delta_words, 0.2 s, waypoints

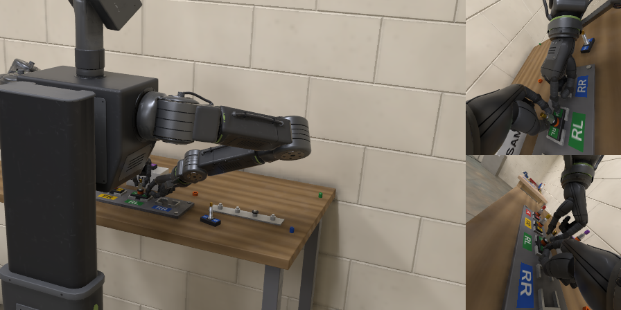R -173 690 1613, -16 97 16, -67 -22 70, 0, tips 27 65 79, 24 92 102, 5 34 54, -8 32 49, -19 31 45. L -238 648 1651, 0 100 0, -89 0 -45, 0, tips 7 -31 104, 21 -48 105, 6 -38 58, -9 -35 52, -18 -34 47. Base. Camera 1567, 2 31 95, 100 -5 0

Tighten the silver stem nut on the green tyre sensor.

R down 4 near 1 tipright 1t500501500i499493502m500500501r500500500l500500501 L away 1 open 3t496504500i503497500m500500500r500500500l501500499 B500499500
